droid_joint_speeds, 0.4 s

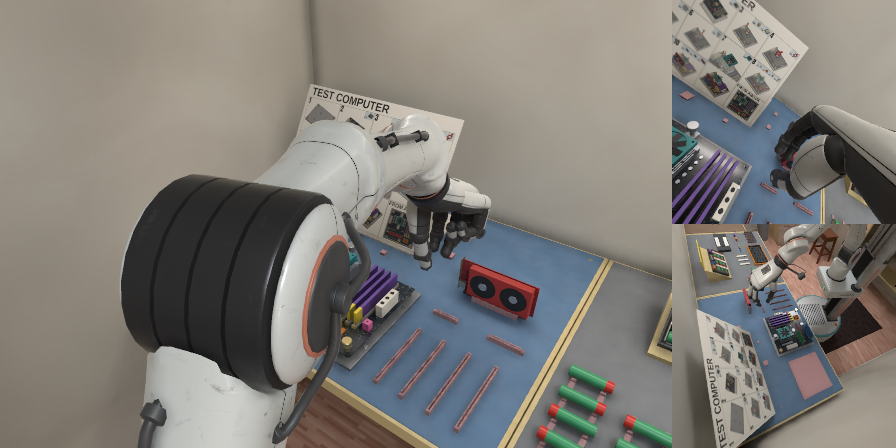R joints -32 25 86 -30 39 22, 687 362 128, 2 1 -100, 97 23 2, 28, tips 21 42 176, 34 91 178, 9 91 178, -14 57 94, -30 55 84. Torso joints 406. Base. Camera 136 -100 667, 49 67 -56, 79 -61 -4

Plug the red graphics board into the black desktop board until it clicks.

[0.36, 0.21, -0.32, 0.44, 0.06, -0.68, 0.80, 0.000, 0.000, 0.000, 0.000, 0.000, 0.000, 0.000, 0.000, 0.000, 0.000, 0.000, 0.000, 0.000, 0.000, 0.000, 0.000, 0.000, 0.000, 0.000]
